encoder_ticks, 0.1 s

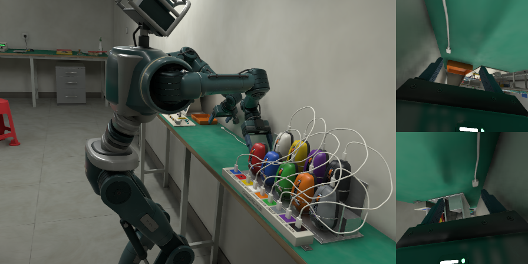R joints 94 5 -121 72 89 -105 -20, 486 -151 854, -7 -70 -71, 100 -9 0, 86. L joints 100 22 -129 83 78 -93 -33, 521 283 853, 5 70 -72, -100 6 -1, 85. Torso joints 348. Base. Camera -345 -1253 1307, 42 86 -28, 90 -42 7
3120,2100,673,2871,3062,857,1823,86,3183,2298,584,2992,2937,990,1678,85,348,0,0,2048

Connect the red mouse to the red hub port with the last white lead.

3105,2094,662,2854,3048,865,1804,86,3172,2293,577,2977,2930,999,1668,85,348,0,0,2048
